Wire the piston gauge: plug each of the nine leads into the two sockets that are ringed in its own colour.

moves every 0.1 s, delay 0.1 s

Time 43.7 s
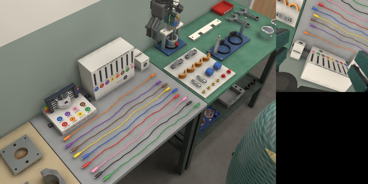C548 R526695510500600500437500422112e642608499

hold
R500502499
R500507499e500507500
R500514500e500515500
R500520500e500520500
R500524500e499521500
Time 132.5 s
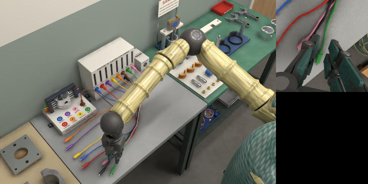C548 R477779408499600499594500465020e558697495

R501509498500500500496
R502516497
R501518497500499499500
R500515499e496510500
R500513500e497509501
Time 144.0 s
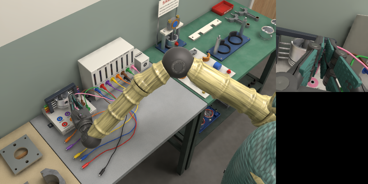C548 R426766472454501589589500546006e538685451

R501504500501499499500
R502507500501499498500
R502508500
R500508500
R500508500
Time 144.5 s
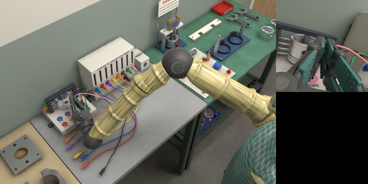C548 R427769472453501589588498547006e537687451

R500507500e498506502
R500506500e499508507
R500506500e499510510
R500507500e499511511
R500509500e499511510
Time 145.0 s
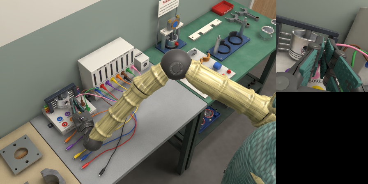C548 R427772472454500589589498546006e536691454

R500510500e498510507
R500509500
R500509500
hold
hold
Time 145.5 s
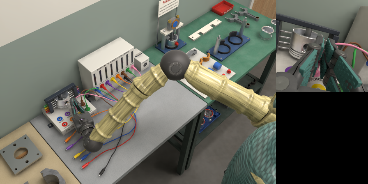C548 R427773472454499589589498546006e536693456

R500505500
R500502500498500498514
R500501500
hold
hold
R501499499500500500500
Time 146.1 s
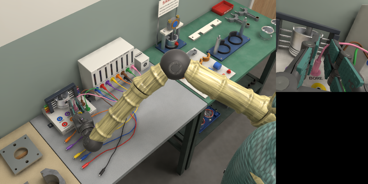C548 R427774472454501589589497546020e536692456

R503498494
R506497488499500500500e501496499
R510493479493500500500e506490504
R512491473484501499500e511484511
R512491472469503497500e519484529
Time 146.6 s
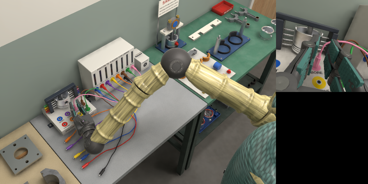C548 R430772465454508588589501546020e539687458

R511493473455506496500e525492548
R509494475449510496500e525505554
R508495476448513495500e519518550
R507496474450518494500e511528540
R507496473452523494500e504533530
